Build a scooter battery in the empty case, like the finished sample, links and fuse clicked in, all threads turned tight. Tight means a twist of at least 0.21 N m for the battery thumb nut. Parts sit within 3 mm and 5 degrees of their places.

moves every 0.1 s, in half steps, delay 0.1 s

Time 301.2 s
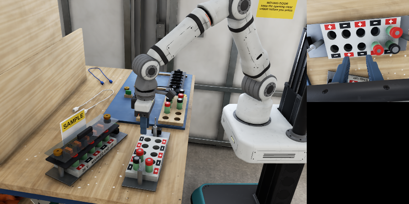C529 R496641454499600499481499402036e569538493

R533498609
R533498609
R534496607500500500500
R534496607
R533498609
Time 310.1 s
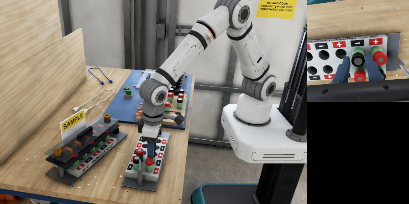C529 R502653436499600500481500402031e566543482

R525442577
R532470596
R534490605
R534498607500498500500
R536500606
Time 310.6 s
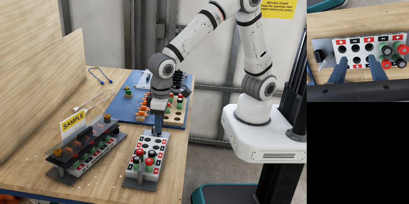C529 R509641457499600500481499402042e578533496

R536500606
R536500606501500499500
R534500607
R534500607
R534500607
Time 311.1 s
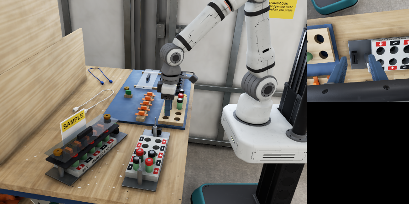C529 R518641486499600499482499402042e590527509

R536500606
R534500607
R534500607
R533502606501498499500
R532508599
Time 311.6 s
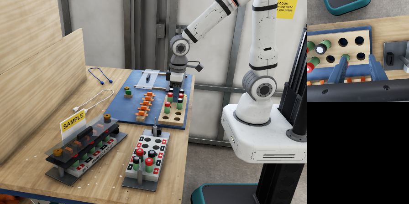C529 R527641515499600499482499402042e601524517

R528514589
R519522562
R509524533
R504518513
R501506504
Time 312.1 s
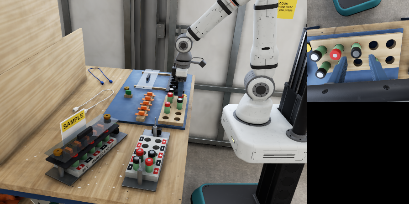C529 R534645534499600500482500402042e602524520

hold
hold
R499514501
R499530501
R499540501
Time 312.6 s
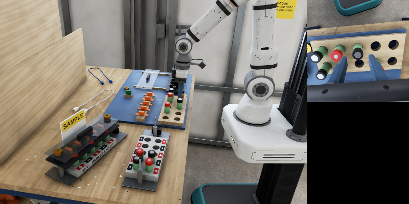C529 R534647535499600500482500402042e601524520

R500540500
R501534499
R500526500
R500512500
R500504500
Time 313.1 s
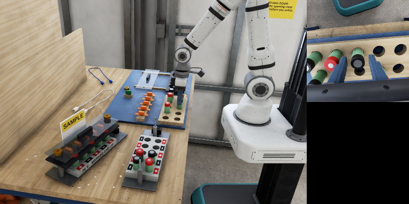C529 R534657535499600500482500402042e592526522

hold
R500500500499500501460
R500500500499500501460
R500498500500500500460
R500500500501500499461
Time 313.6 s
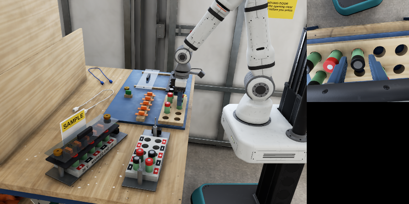C529 R534657535499600500482500402038e592526522

R500500500
hold
hold
hold
R500478500
R499454496
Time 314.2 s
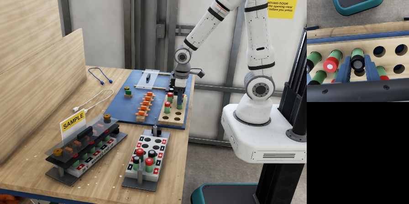C529 R534657535499600500482500402025e592526522

R495432486
R487424471
R477430448
R466446428
R459464415
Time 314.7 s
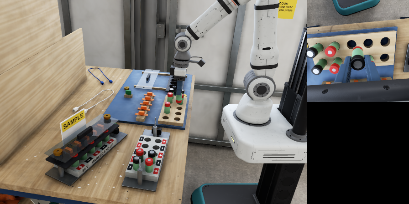C529 R531641528499600501482501402025e604524519

R457478409499502501500
R456482405
R456482405
R456482405
R454482406
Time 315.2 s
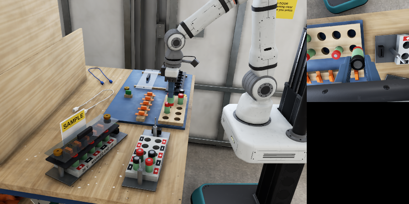C529 R520633504499600501481500402025e598525515

R454482406
R456484405
R456484405
R456482405
R457482406499502499500
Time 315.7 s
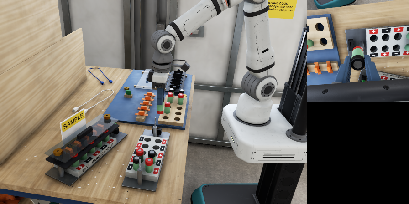C529 R508628478499600500481500402025e587528507

R457486406
R455498408
R458516413499500501500
R469550434
R482580460
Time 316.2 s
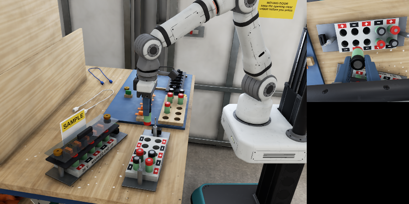C529 R496627454500600500481500402025e573535495

R492590483
R497582497
R501562501
R501540501
R500520500
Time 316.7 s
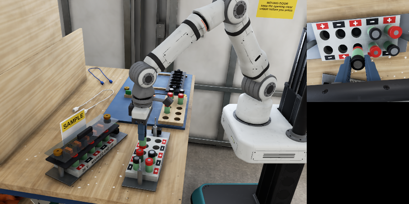C529 R493648448500600500481500402025e564542488

hold
hold
R501498501
R501500501
R500508500
R500516500
